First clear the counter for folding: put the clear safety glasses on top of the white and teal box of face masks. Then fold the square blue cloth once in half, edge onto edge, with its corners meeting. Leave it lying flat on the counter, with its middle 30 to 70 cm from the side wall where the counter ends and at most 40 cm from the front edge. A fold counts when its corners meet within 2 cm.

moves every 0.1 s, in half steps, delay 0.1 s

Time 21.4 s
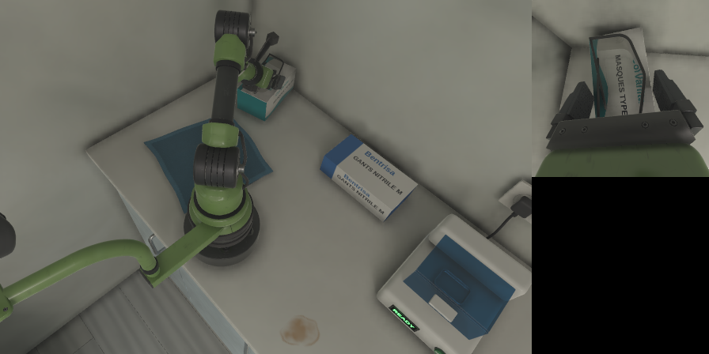C556 R513675458539564566586500449094

R495420493501512508500
R485412484501524517500
R465434467503540530500
R449468452503556542500
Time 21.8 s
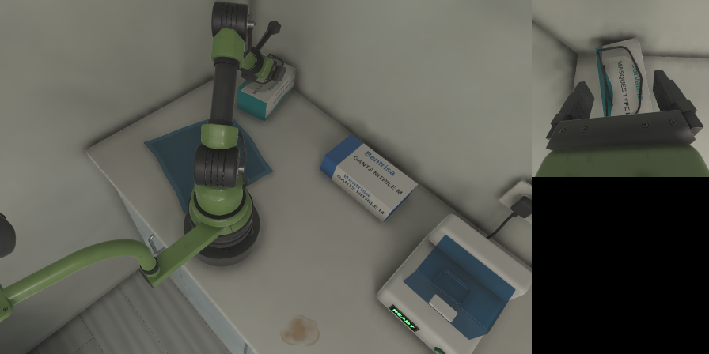C556 R512665457540566564583503444094

R438502437502566549500
R431522428499572552500
R427534419495576551500
R424542411492578549496
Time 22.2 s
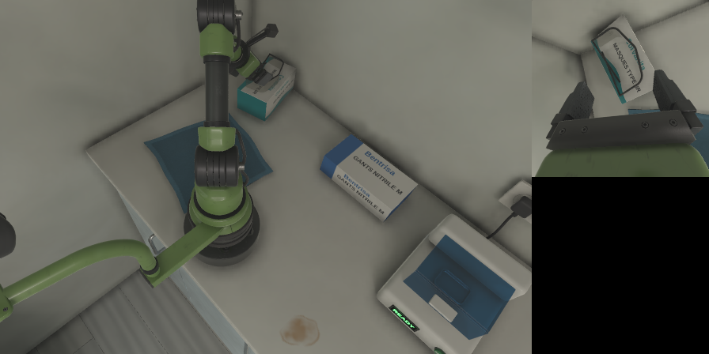C556 R503662449542575551558522421094

R421548403489580546500
R417550397486582543496
R416552390481584539500
R412552385479584535495
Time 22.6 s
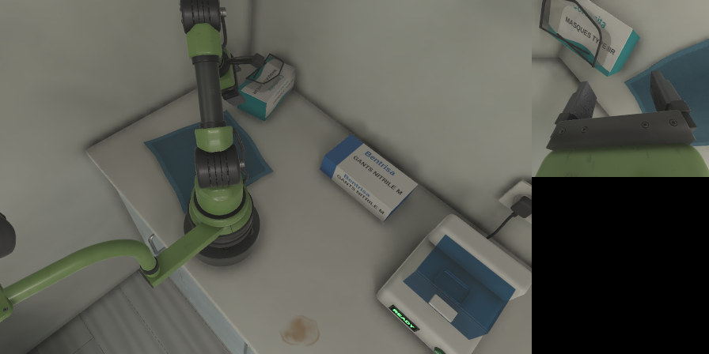C556 R491668434538588530512527405085

R411554381476584530500
R412556379475584526500
R418564384474582520500
R429570394475574516500
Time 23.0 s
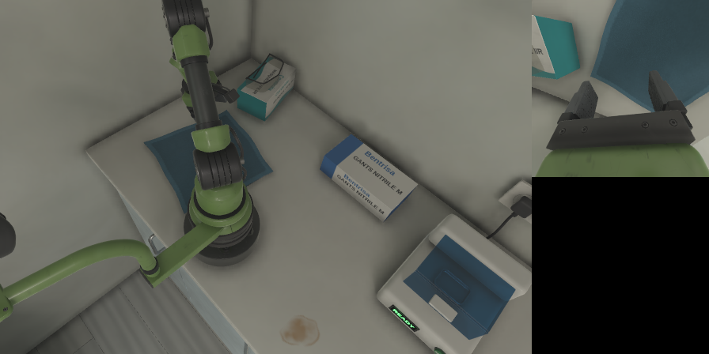C556 R476677416529596504464514408080

R448572419481556510500
R468566445488538505500
R485548468
hold
